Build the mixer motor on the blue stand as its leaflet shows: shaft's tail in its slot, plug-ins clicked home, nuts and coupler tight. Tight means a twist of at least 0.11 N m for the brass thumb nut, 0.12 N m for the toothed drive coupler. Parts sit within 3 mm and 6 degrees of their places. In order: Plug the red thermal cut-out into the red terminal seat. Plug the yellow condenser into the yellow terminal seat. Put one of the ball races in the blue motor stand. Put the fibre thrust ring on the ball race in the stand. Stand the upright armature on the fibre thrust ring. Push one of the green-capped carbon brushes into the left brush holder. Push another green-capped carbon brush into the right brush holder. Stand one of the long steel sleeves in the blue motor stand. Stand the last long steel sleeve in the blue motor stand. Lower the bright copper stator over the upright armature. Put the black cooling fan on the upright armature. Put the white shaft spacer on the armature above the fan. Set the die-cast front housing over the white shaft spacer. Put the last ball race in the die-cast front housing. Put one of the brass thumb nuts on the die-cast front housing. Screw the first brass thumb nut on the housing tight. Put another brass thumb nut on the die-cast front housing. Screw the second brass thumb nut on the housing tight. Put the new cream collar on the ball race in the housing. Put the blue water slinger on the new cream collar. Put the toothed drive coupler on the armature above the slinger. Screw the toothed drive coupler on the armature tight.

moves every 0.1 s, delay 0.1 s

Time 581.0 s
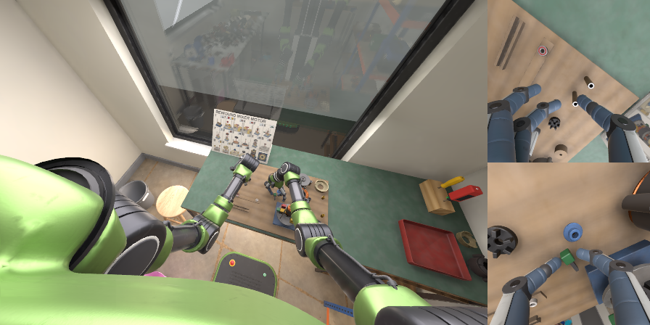C555 R545728351507596473583479448043t500480646i512519647m488561646e554645274 L501709371501600497479503598037t500521646i512451647m488482647e460654281

Ri500492500
Rt500511499i500493499
Rt500510497i500489497
Rt500508496
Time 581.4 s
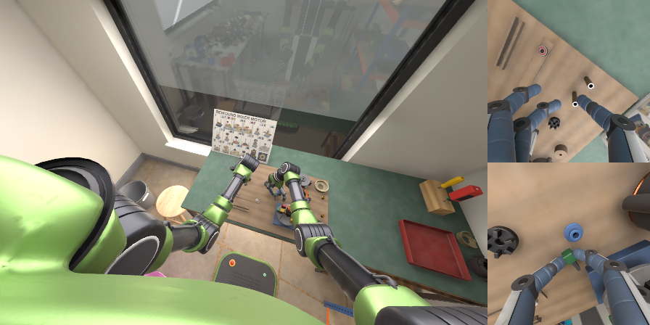C555 R545728351507596473583479448033t500488647i512515648m488561646e554645273 L501709371501600497479503598037t500521646i512451647m488482647e460654281

Rt500503496
Rt500498497
Rt500496497
Rt500497497
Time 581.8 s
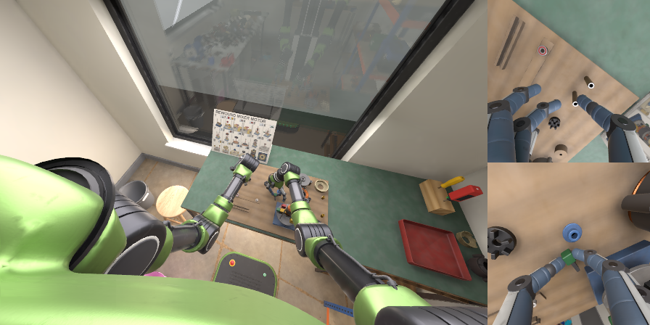C555 R545729350508596473583479448034t500485645i512512648m488561646e554645273 L501709371501600497479503598037t500521646i512451647m488482647e460654281

Rt500500498
Rt500504500
hold
hold
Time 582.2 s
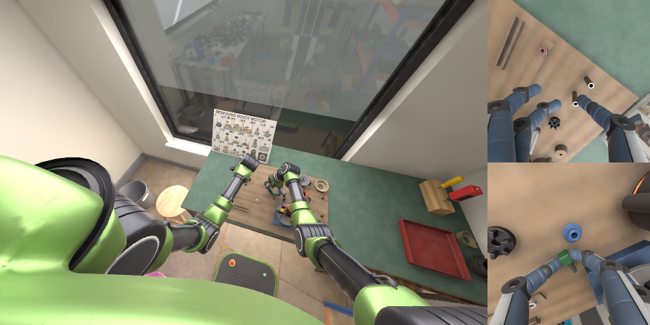C555 R545729350508596473583479448036t500482644i512509647m488561646e554645273 L501709371501600497479503598037t500521646i512451647m488482647e460654281

hold
R500496499
R501492499500498500500
R504486500500491500500
R508483502500482500500
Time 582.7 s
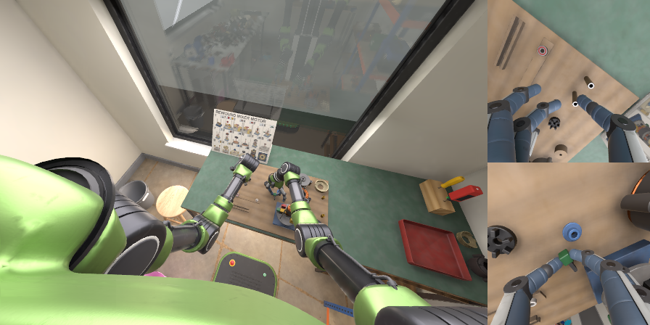C555 R545728350508596473583479448036t500482645i512509647m488561646e554645273 L501709371501600497479503598037t500521646i512451647m488482647e460654281

R515481505500473500500
R521481508500466500500
R525482509500462500500
R527484508499460500500
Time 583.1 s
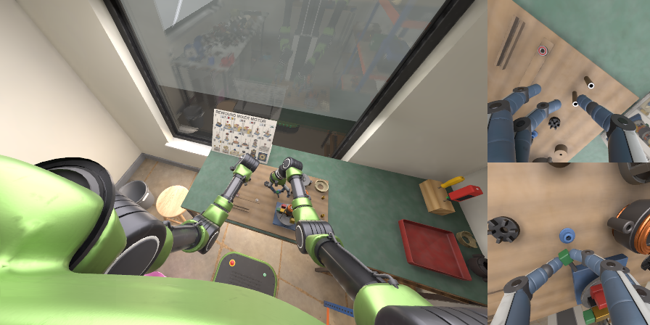C555 R550722352515596477594479473036t500483645i512509647m488561646e555643276 L501709371501600497479503598037t500521646i512451647m488482647e460654281

R528486508499460500500
R528487507500460499500
R527488506500460498500 L500499498
R527488505501460497500
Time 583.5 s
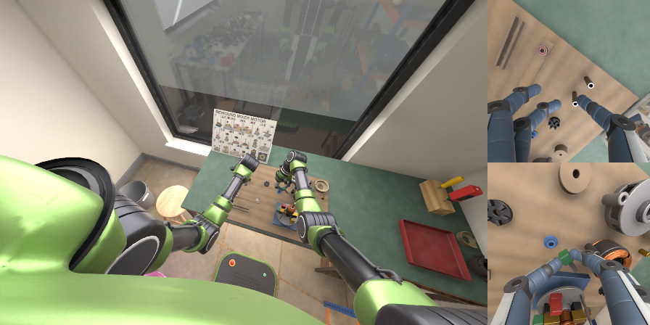C555 R560717355525596486596478520036t500483645i512509647m488561646e557639282 L501709371501600497479503598037t500521646i512451647m488482647e460654280

R528489503501460496500
R528490502502461496500
R528491501503461496500
R528491500504461496500
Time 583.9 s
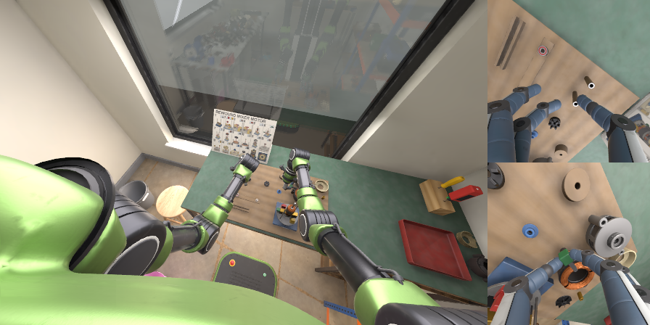C555 R570713357531595502575474561036t500483645i512509647m488561646e558639282 L501709371501600497479503598037t500521646i512451647m488482647e460654280

R528491498504460496500
R528492496504460497500
R528491494503460498500
R528491493501460499500
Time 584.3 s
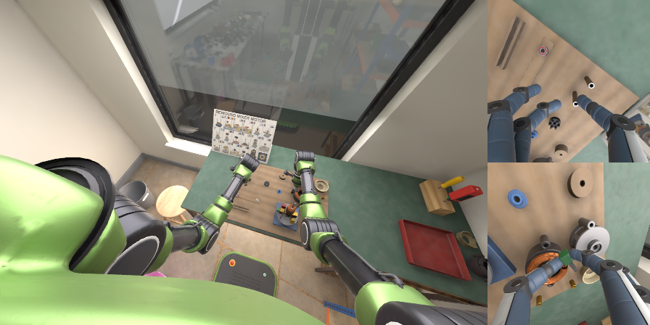C555 R579711358529593521538468587036t500483645i512509647m488561646e559644275 L501709371501600497479503598037t500521646i512451647m488482647e460654280

R528492490499460499500
R527492487496460499500
R524493483494461499500
R520493479493461498500
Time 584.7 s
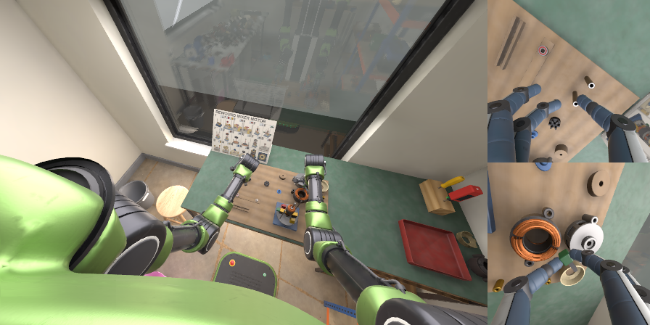C555 R589708355517593532493468595036t500483645i512509647m488561646e561647269 L501709371501600497479503598037t500521646i512451647m488482647e460654281

R516494476493461497500
R512495473493460496500
R508496471495460496500
R504498470496460497500
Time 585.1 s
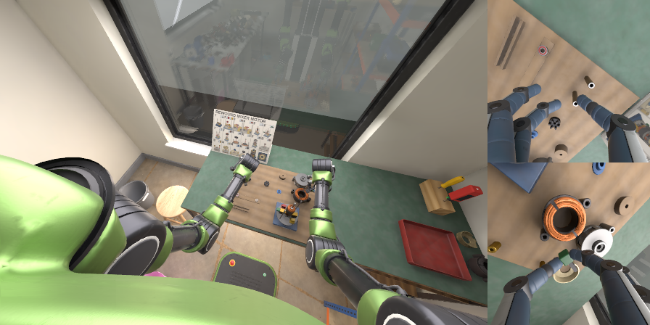C555 R595706348504595530450476583036t500483645i512509647m488561646e562650262 L501709371501600497479503598037t500521646i512451647m488482647e460654281

R500499469498460498500
R497499469499460498500
R494500469500460499500
R492501469500460499500
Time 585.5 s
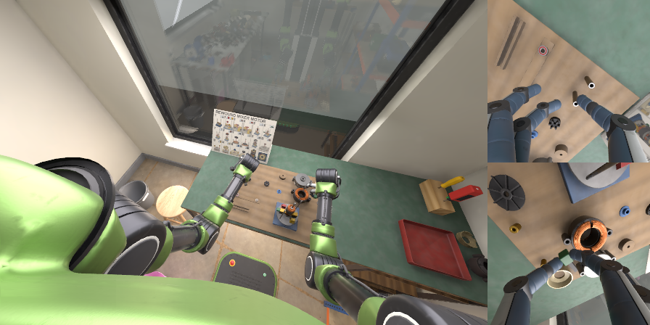C555 R595706338493596526416480551036t500483645i512509647m488561646e560654249 L501709371501600497479503598037t500521646i512451647m488482647e460654281

R491502470500460499500
R489503470500460499500
R487504471500460499500
R486505471500461499500
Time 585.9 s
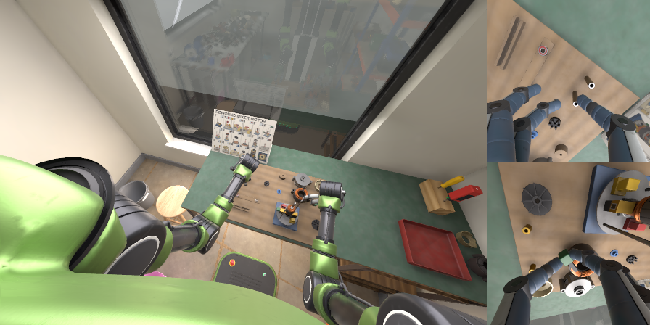C555 R592706327483597519402481506036t500483645i512509647m488561646e556657236 L501709371501600497479503598037t500521646i512451647m488482647e460654281

R484506472500461499500
R482507473500461500500
R481509476501463500500
R482510480501466500500
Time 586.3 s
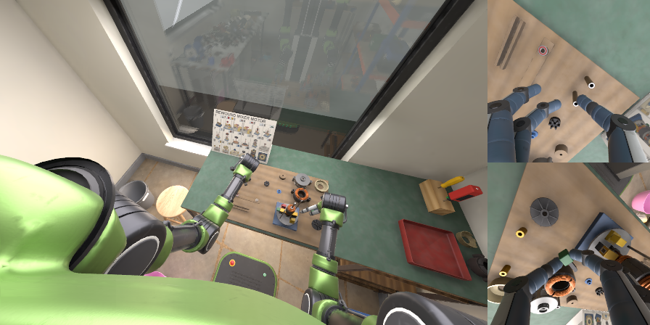C555 R587709318477597509410482461036t500483645i512509647m488561646e552657225 L501709371501600497479503598037t500521646i512451647m488482647e460654281

R484511486501472500500
R488510492500479500500
R492507496500487500500
hold
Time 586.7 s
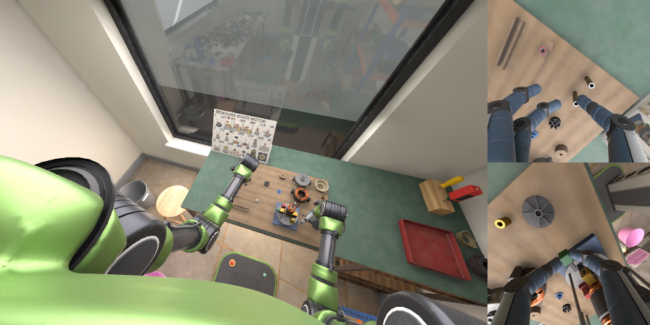C555 R581712312475597501430482431036t500483645i512509647m488561646e550657220 L501709371501600497479503598037t500521646i512451647m488482647e460654281

hold
hold
hold
R494499501499499502500
R488499503498498503500
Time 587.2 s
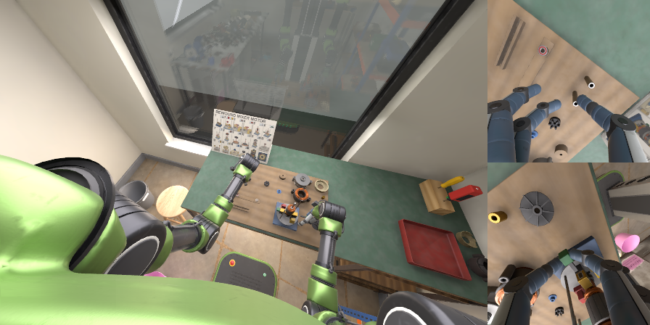C555 R580713312475597500433482428036t500483645i512509647m488561646e550657219 L501709371501600497479503598037t500521646i512451647m488482647e460654281

R487499503
R489500503499499502500
R492500502
R493499501
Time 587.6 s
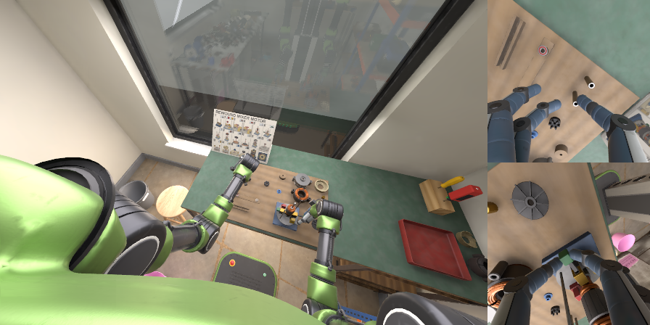C555 R577713313472596497435479427036t500483645i512509647m488561646e551657220 L501709371501600497479503598037t500521646i512451647m488482647e460654281

R495499500
hold
hold
hold
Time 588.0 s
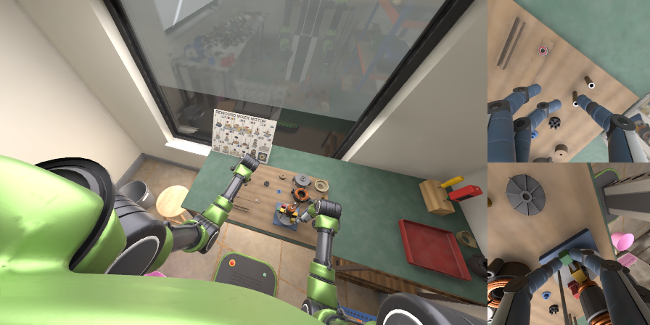C555 R575713314472596497435479427036t500482645i512509647m488561646e551657221 L501709371501600497479503598037t500521646i512451647m488482647e460654281

R496499500
R493499501499500501500
R491499502
R490500502499499501500
R491500502499499501500
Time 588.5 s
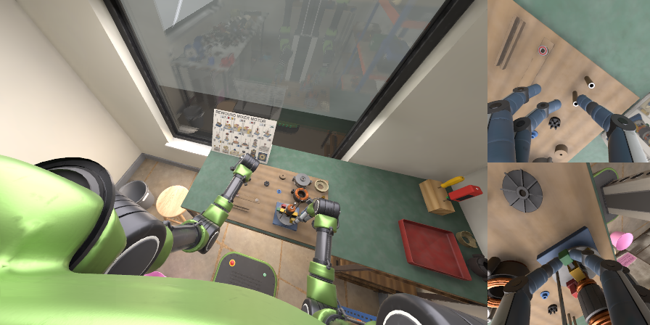C555 R573713314471596496436478427036t500482645i512509647m488561646e551657221 L501709371501600497479503598037t500521646i512451647m488482647e460654281

R492499502
R494499501
R495499500500500501500
hold
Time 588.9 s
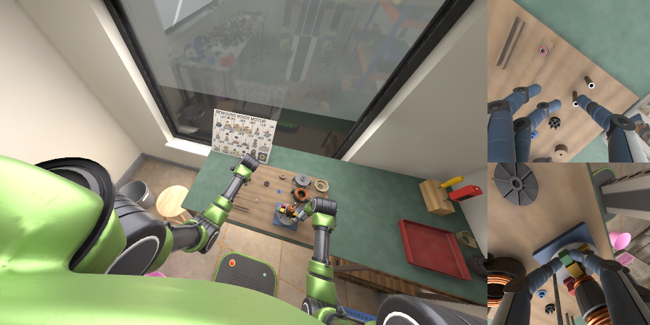C555 R570713315470595495436476427036t500482645i512509647m488561646e552657222 L501709371501600497479503598037t500521646i512451647m488482647e460654281

hold
hold
hold
R501499499
R503499498
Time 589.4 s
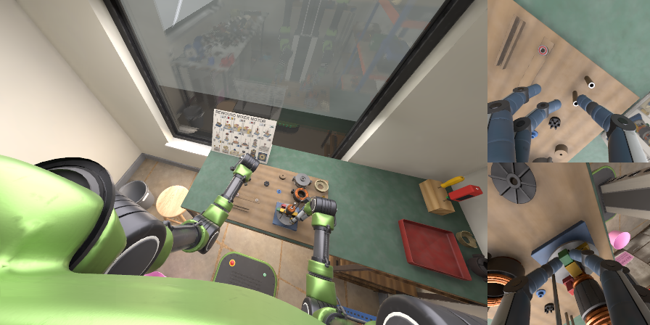C555 R570713315469595495437476427036t500482645i512509647m488561646e551657222 L501709371501600497479503598037t500521646i512451647m488482647e460654281

R503499498
hold
R502499498
hold
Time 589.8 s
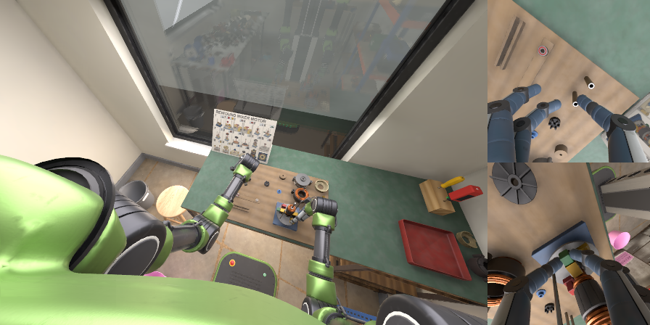C555 R571713315469595495437476427036t500483645i512509647m488561646e552657222 L501709371501600497479503598037t500521646i512451647m488482647e460654281

hold
Rt500497500i500507499
Rt500495500i500510501
Rt500494500i500511502
Rt500498500i500513502
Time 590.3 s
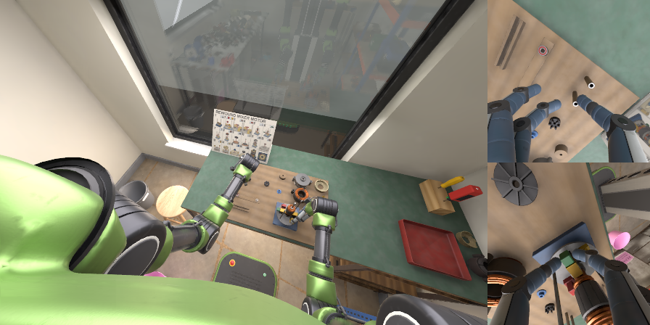C555 R571713315469595495437476427042t500479645i512516647m488561646e552657222 L501709371501600497479503598037t500521646i512451647m488482647e460654281

Rt500501500i500511501
Ri500510500
Ri500509499
Ri500509499
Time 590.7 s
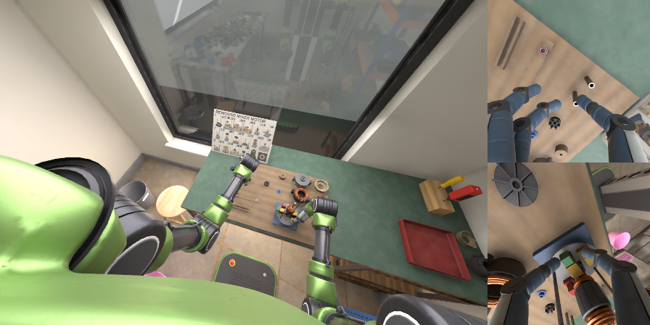C555 R571713315469595495437476427049t500479645i512529649m488561646e552657222 L501709371501600497479503598037t500521646i512451647m488482647e460654281

Ri500510499
Ri500511499
Ri500511499
Ri500509499
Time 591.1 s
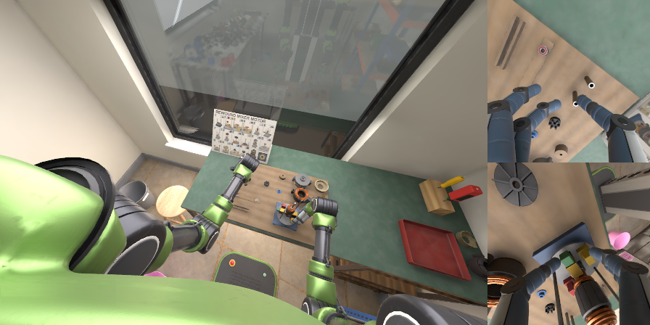C555 R571713315469595495437476427055t500479645i512541648m488561646e551657222 L501709371501600497479503598037t500521646i512451647m488482647e460654281

hold
hold
R503499498
R507498497
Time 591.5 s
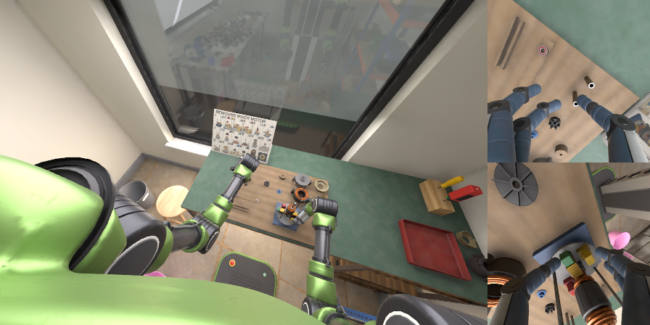C555 R571713315469595495437476427058t500479645i512547647m488561646e552657222 L501709371501600497479503598037t500521646i512451647m488482647e460654281

R512496495
R517494494
R527491492500503497500
R538488490500507494500
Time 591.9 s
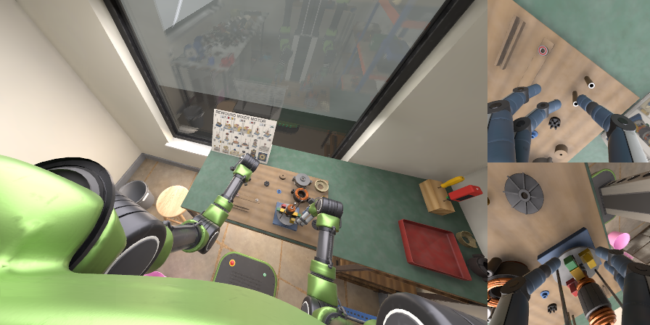C555 R576712313469595495436476427058t500479645i512548647m488561646e551657222 L501709371501600497479503598037t500521646i512451647m488482647e460654281

R549489488500511490500
R558492486500514488500
R563496486499515487500
R564498486499515487500 L500499500
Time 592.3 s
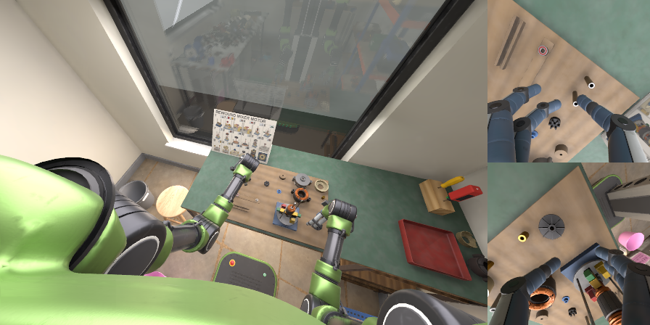C555 R593709309479598499425483436058t500479645i512548647m488561646e551657223 L501709371501600497479503598037t500521646i512451647m488482647e460654281

R561500487498515488500 L506500505
R556502488498513489500 L512502510
R546502491498510491500 L515504512
R534502493499507493500 L514505512
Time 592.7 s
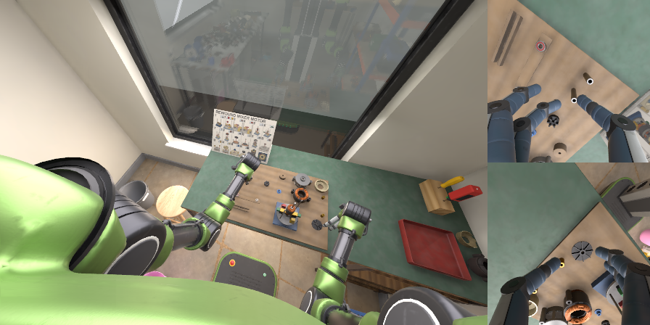C555 R614709305492600499414492450058t500479645i512548647m488561646e552657226 L503710373501600497479503598037t500521646i512451647m488482647e461654283

R520500496499504495500 L509504507
L504501503
hold
hold
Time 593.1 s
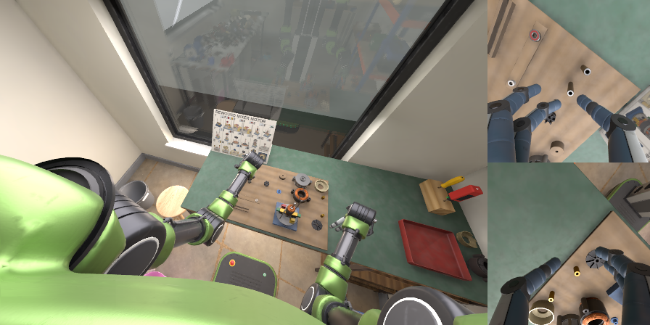C555 R621709304497600498411496454058t500479645i512548647m488561646e554657228 L506711376501600497479503598037t500521646i512451647m488482647e464652287

hold
hold
hold
hold
hold
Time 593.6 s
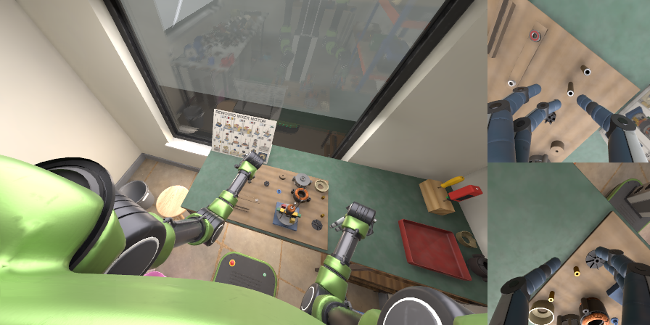C555 R621709304497600498411497454058t500479645i512548647m488561646e554657228 L506711376501600497479503598037t500521646i512451647m488482647e464652287

hold
L499506499
R499500500 L499513500
R499500500 L499517500499500500500
L499517500
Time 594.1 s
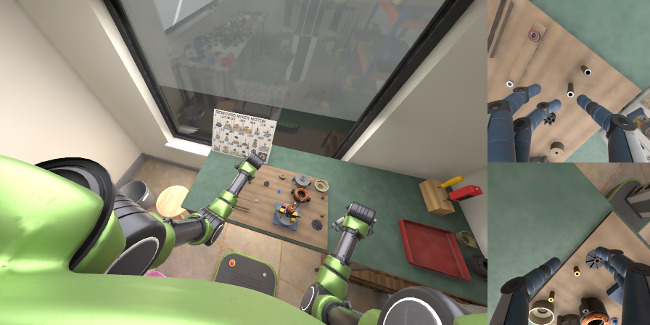C555 R621709304497600498411497454058t500479645i512548647m488561646e554657229 L506713376501600497479503598037t500521646i512451647m488482647e464652287

L499513499
L499510499
L499507499
L499505499
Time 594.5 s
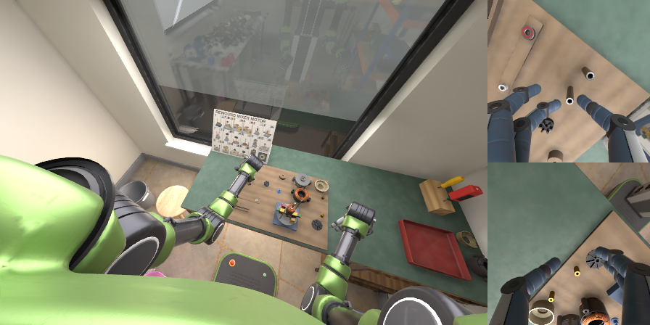C555 R621710304497600498411497454058t500479645i512548647m488561646e554657228 L506718376501600496479504598037t500521646i512451647m488482647e464652288

hold
hold
hold
Lt500492500m500507500
hold
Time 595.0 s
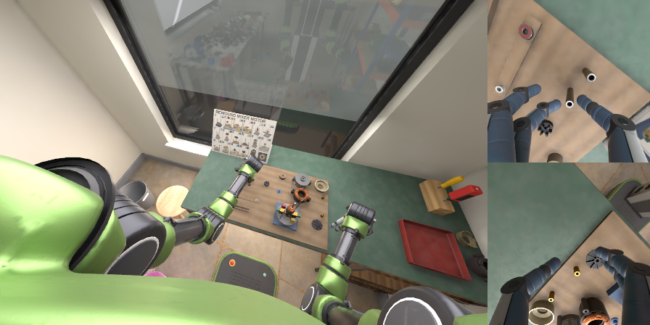C555 R621710304497600498411497454058t500479645i512548647m488561646e554657228 L506720376501600496479504598037t500521646i512451647m488482647e464652288

Lt500493500m500508499
Lm500508498
Lm500508498
Lt500497499m500509497
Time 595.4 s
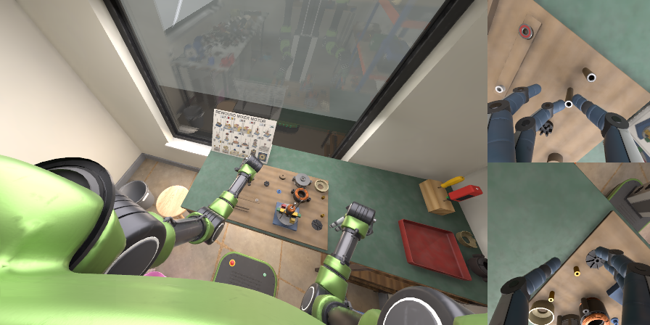C555 R621709304497600498411497454058t500479645i512548647m488561646e554657229 L506720376501600496479504598026t500514646i512451647m488489647e464652288

Lt500496498m500510497
Lt500494498m500510496
Lt500493497m500511495
Lt500491497m500512495
